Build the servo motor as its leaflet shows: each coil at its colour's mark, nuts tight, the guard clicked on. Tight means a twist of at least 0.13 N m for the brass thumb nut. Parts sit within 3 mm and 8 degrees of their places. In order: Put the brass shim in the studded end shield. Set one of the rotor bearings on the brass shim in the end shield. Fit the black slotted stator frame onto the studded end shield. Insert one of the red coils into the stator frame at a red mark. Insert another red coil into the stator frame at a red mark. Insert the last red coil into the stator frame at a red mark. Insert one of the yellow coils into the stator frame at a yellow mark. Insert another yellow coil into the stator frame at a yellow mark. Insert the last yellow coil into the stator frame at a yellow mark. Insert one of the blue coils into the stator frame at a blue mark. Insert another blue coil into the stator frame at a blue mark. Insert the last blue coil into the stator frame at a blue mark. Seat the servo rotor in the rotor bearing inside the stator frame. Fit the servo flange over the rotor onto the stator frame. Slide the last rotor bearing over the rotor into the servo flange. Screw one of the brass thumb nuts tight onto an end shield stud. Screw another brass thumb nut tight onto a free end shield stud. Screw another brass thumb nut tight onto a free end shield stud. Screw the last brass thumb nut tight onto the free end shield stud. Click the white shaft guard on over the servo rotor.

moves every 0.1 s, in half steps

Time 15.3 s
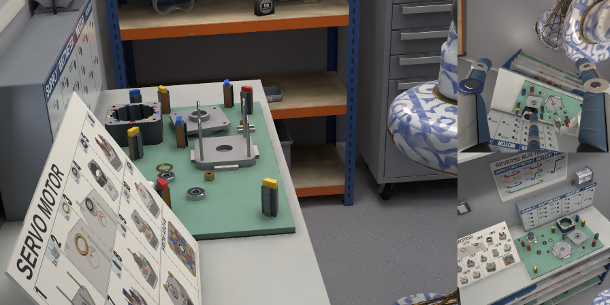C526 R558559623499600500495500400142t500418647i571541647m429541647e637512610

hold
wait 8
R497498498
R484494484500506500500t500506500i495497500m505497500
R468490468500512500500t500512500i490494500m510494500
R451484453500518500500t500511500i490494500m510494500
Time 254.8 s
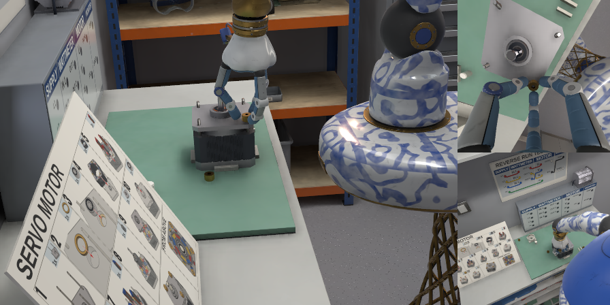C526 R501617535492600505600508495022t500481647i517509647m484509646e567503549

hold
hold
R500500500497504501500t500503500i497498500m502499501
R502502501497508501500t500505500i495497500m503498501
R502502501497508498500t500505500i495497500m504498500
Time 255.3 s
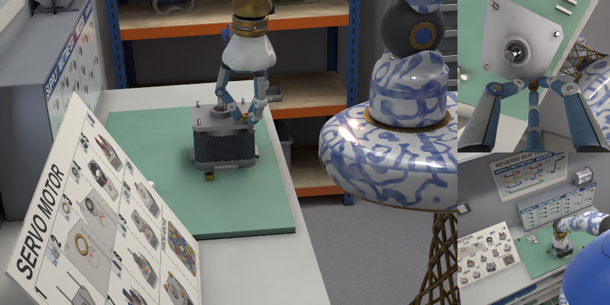C526 R501617535493600504599508492017t500483647i514508647m485509647e567503549

R500500500497512498500i494497500m505497500
R500500500498530499500t500500499i498499499m505497499
R501500498497554501500t500503499i497499498m501499499
R499500497496582502500t500507497i492496495m506496496
R498500499496606502500t500512495i486493493m510494494
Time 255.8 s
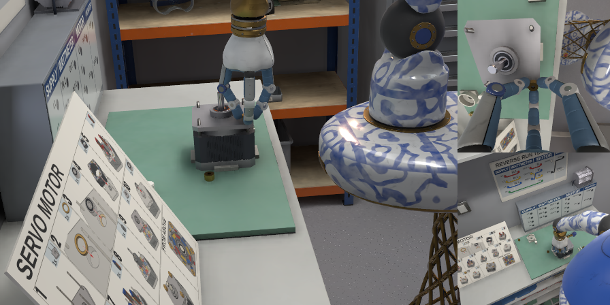C526 R501617535494600504589507454014t500484647i513507647m488507647e566503549

R498500499496616502500t500514494i484491491m513492492
R498500499495618504500
R498500499495618504500
R498500499496618502500t500512494
R498500499496618502500
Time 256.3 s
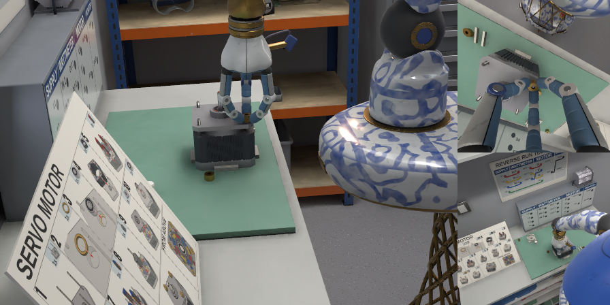C526 R501617535496600505489504401012t500485647i512506647m489507646e565503548

R498500499496620502500
R497500501495620504500
R497500501495618504500
R499500502495618504500
R499500502495618504500
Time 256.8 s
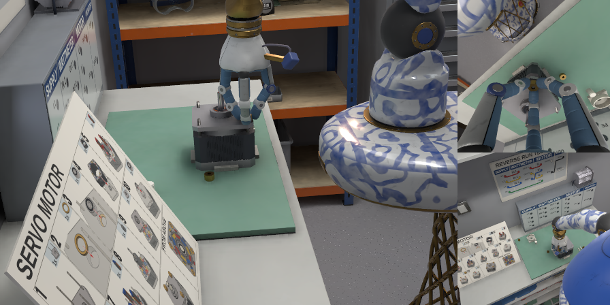C526 R501617535497600504406499465012t500485647i512506647m488507646e564503548

R499500502495618504500
R499500502496618502500
R499500502496620502500
R499500502495620504500
R501500503495618504500
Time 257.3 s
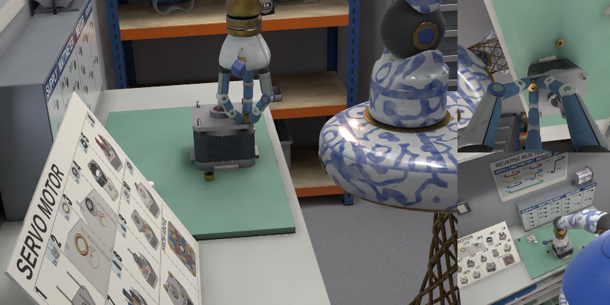C526 R501617535497600502420497560012t500485647i512507647m488507646e564503548

R501500503495618504500
R502500501498618503500
R502500501498618503500
R502500501496618502500
R502498501495620504500
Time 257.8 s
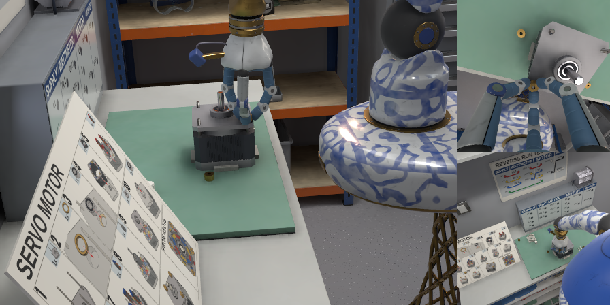C526 R501617535495600501517500599012t500485647i512507647m488507646e565503549

R503500499495620504500
R503500499496614502500
R503498499497594501500
R501500498499568502500
R500500500499538502500
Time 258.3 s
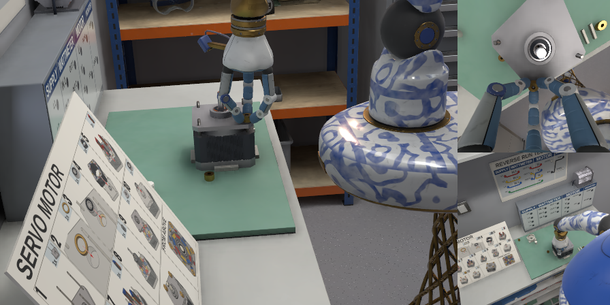C526 R501618535494600502590505543012t500485647i512507647m489507646e566503549

hold
hold
R500498500503494502500t500508497i491494495m508495496
R500498500507490504500t500503499i497498499m503498499
Rt500499500i501500500m500501500
